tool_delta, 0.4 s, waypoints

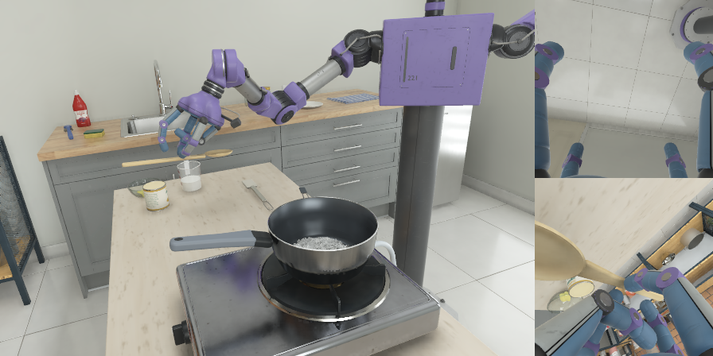R -258 311 985, -51 83 -24, -78 -56 -28, 0, tips 0 34 122, 14 0 173, 0 48 179, -15 0 173. L 1126 50 860, 0 100 0, -97 0 26, 195, tips 0 110 179, 110 0 179, 0 -110 179, -110 0 179. Camera 531, -2 38 93, 100 6 0

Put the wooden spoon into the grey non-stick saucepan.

R586507450493506499500i486500490m500499499r515500490 L500500500500500500500
